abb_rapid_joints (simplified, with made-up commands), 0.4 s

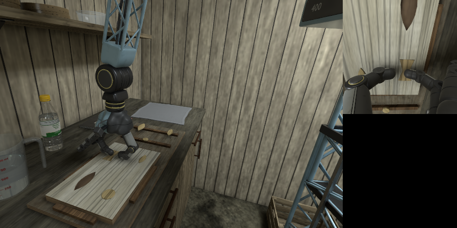R joints -1 76 -5 90 21 12 -6, 724 -41 33, 5 -1 -100, 97 -25 5, 19, tips 0 -22 157, 30 123 159, 0 20 159, -30 121 160. Torso joints 926. Camera 516 498 402, 3 -94 -34, -100 -5 5
MoveAbsJ [-0.8,76.1,-5.2,89.6,20.8,12.3,-6.3], v10, fine, tool0;
g_MoveTo 19.3;
Set_thumb [0.0,-22.5,156.5];
Set_index [30.3,123.0,158.6];
Set_middle [0.0,20.1,159.5];
Set_ring [-30.3,121.1,160.2];
Set_torso [925.6];

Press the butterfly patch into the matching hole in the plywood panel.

MoveAbsJ [-0.8,75.4,-5.2,90.4,20.8,12.0,-6.3], v10, fine, tool0;
g_MoveTo 35.0;
Set_thumb [0.0,-31.5,158.6];
Set_index [30.3,125.3,156.3];
Set_middle [0.0,29.1,160.5];
Set_ring [-30.3,123.9,157.3];
